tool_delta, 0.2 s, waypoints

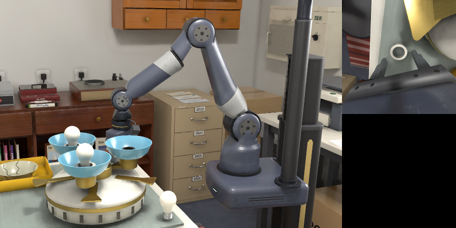R -158 541 1416, 0 100 0, -56 0 -83, 70. Base. Camera 606, 1 25 97, 100 -2 0

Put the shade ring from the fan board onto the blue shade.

R501500530500500500500
